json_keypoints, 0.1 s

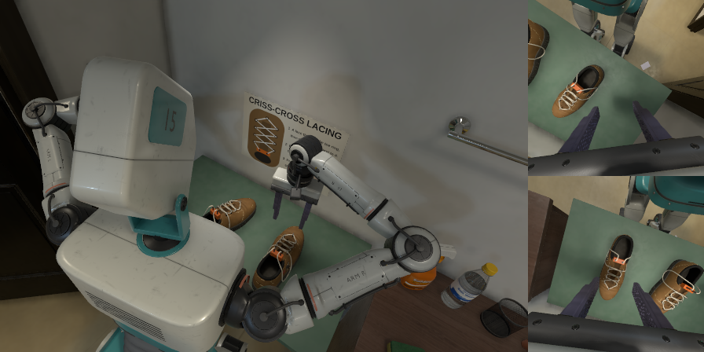R 357 -199 261, 0 0 -100, 0 100 0, 70. L 359 201 261, 0 0 -100, -49 87 0, 70. Base. Camera -180 -269 924, 70 21 -68, 37 -92 9
{"right": {"points": [357.4, -199.1, 381.2, 357.3, -244.0, 261.2, 357.6, -154.2, 261.2]}, "left": {"points": [358.7, 201.2, 381.5, 336.4, 240.1, 261.4, 381.1, 161.6, 261.6]}, "base": [0.0, 0.0, 0.000]}

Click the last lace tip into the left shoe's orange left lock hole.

{"done": true}
